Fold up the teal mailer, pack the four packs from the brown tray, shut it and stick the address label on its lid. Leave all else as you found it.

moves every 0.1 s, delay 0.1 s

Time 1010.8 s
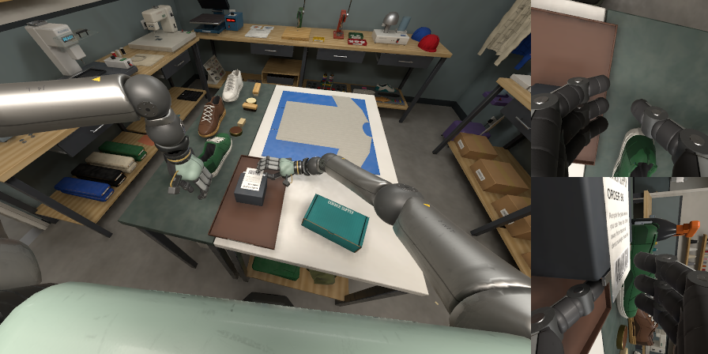C552 R495652382404526511474403503028t500476645i523522646m500522646r477522646e577591303 L444619334500600500400500510021t500520645i523482647m500482647r477482647e381534302 E506552

hold
Rt500509500m500491500
Rt500518497m500485495
Rt500518497m500485495
Rm500485494
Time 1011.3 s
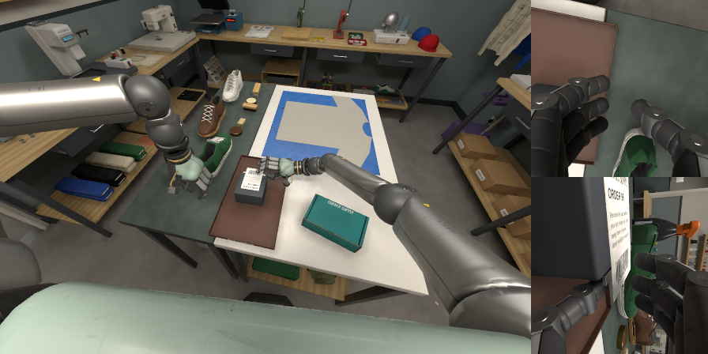C552 R495652382404526511474403503021t500479645i523522646m500518646r477522646e576591303 L444619334500600500400500510021t500520645i523482647m500482647r477482647e381534302 E506552

Rm500488496
Rt500507498m500488495
Rt500510497m500488495
Rt500514496
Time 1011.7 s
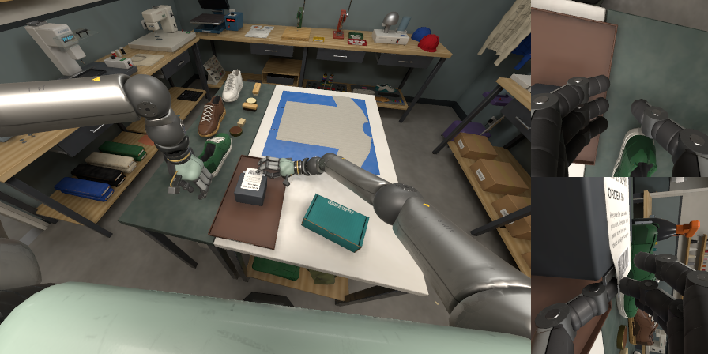C552 R495652382404526511474403503000t500491644i523522646m500506643r477522646e576591303 L444619334500600500400500510021t500520645i523482647m500482647r477482647e381534302 E506552

Rt500517494
Rt500517493
Rt500517492
Rt500515491
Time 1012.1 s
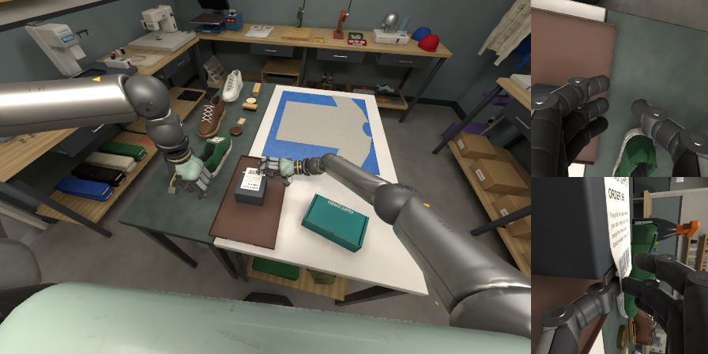C552 R496652382404526511474403503000t500495644i523522646m500508644r477522646e576591303 L444619334500600500400500510021t500520645i523482647m500482647r477482647e381534302 E506552

R499497498
R499492497
R499485495
R499478492
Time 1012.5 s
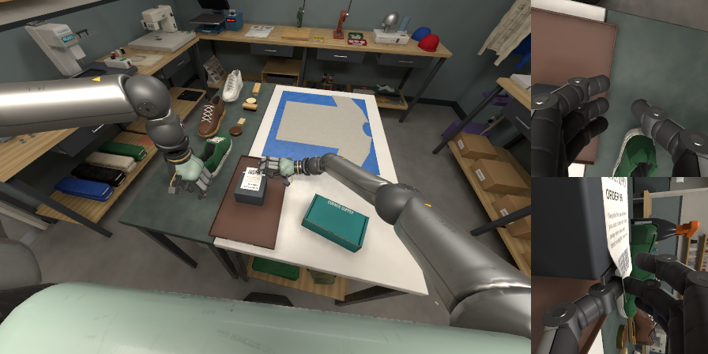C552 R495651382404526512474404503000t500496643i523522646m500509644r477522646e578591303 L444619334500600500400500510021t500520645i523482647m500482647r477482647e381534302 E506552

R498473489
R498468485
R498465482
R498465482
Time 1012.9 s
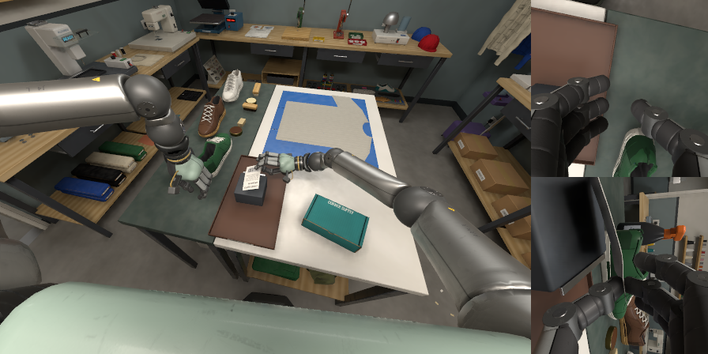C552 R494640378404526512474404503000t500497643i523522646m500509644r477522646e589590299 L444619334500600500400500510021t500520645i523482647m500482647r477482647e381534302 E506552

R499467485
R500473493
R500479500
R500488501
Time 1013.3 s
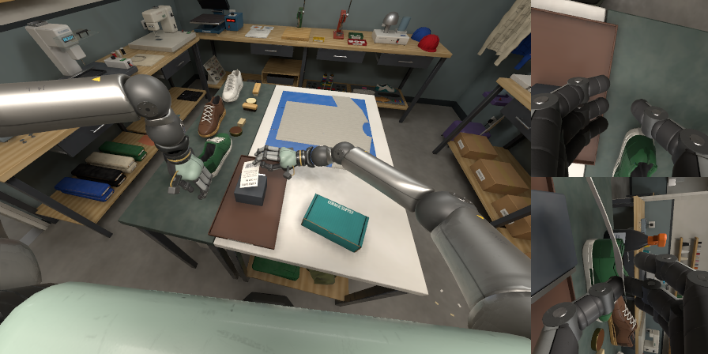C552 R494627373404527512474404503000t500497643i523522646m500509644r477522646e598589296 L444619334500600500400500510021t500520645i523482647m500482647r477482647e381534302 E506552

hold
hold
hold
B500500496
